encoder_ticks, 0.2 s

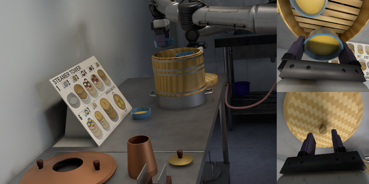R joints 65 61 -74 81 79 -82 -54, 546 -474 90, 0 0 -100, -95 30 0, 44. L joints 93 -17 -80 38 85 -98 61, 595 -155 288, 0 1 -100, -9 100 1, 87. Torso joints 294. Base. Camera 26 1503 557, 39 -88 -27, -92 -36 -13
2792,2745,1201,2967,2951,1115,1434,44,3111,1850,1134,2484,3016,930,2739,87,294,0,0,2048

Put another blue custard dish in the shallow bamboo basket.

2791,2745,1201,2968,2951,1115,1435,44,3079,1858,1101,2502,3016,967,2749,74,295,0,0,2048
